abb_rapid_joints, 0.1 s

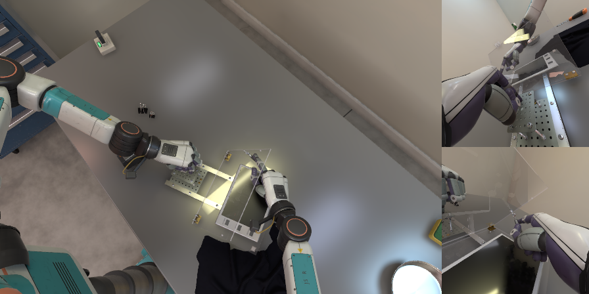R joints 73 42 -106 86 -8 16 107, 532 -36 45, -9 57 -82, 71 61 35, 0, tips 33 78 94, 26 119 112, 5 29 74, -8 26 69, -19 29 65. L joints 67 66 -101 126 17 -19 57, 409 100 70, 17 -30 -94, -66 67 -33, 0, tips 21 -44 80, 20 -40 115, 6 -36 87, -9 -31 78, -20 -32 71. Torso joints 495. Camera 362 -181 886, 18 32 -93, 76 -64 -8
T_ROB_R: MoveAbsJ [72.9,42.3,-106.3,85.9,-7.6,15.9,107.0], vmax, fine, tool0;
T_ROB_R: g_MoveTo 0.0;
T_ROB_R: Set_thumb [32.7,78.2,94.1];
T_ROB_R: Set_index [26.0,118.6,111.8];
T_ROB_R: Set_middle [5.4,28.9,74.1];
T_ROB_R: Set_ring [-8.4,25.7,68.5];
T_ROB_R: Set_little [-19.4,28.5,64.6];
T_ROB_L: MoveAbsJ [67.1,65.6,-101.4,125.8,17.3,-19.5,56.7], vmax, fine, tool0;
T_ROB_L: g_MoveTo 0.0;
T_ROB_L: Set_thumb [21.5,-44.3,80.2];
T_ROB_L: Set_index [19.6,-39.7,114.6];
T_ROB_L: Set_middle [6.0,-36.3,86.9];
T_ROB_L: Set_ring [-8.9,-31.3,78.3];
T_ROB_L: Set_little [-19.6,-32.3,70.9];
Set_torso [495.4];

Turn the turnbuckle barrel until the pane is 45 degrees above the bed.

T_ROB_R: MoveAbsJ [73.0,43.9,-106.7,88.2,-7.9,15.9,106.5], vmax, fine, tool0;
T_ROB_R: Set_thumb [33.3,77.9,94.4];
T_ROB_R: Set_index [29.0,108.7,115.9];
T_ROB_R: Set_middle [5.3,29.2,73.8];
T_ROB_R: Set_ring [-8.7,25.7,68.7];
T_ROB_R: Set_little [-18.5,28.7,64.4];
T_ROB_L: MoveAbsJ [65.6,65.3,-101.0,124.9,16.0,-19.3,57.2], vmax, fine, tool0;
T_ROB_L: Set_thumb [21.3,-44.8,79.9];
T_ROB_L: Set_index [17.7,-47.4,117.4];
T_ROB_L: Set_middle [6.6,-36.6,87.1];
T_ROB_L: Set_ring [-9.0,-31.1,77.9];
T_ROB_L: Set_little [-19.4,-32.3,71.7];
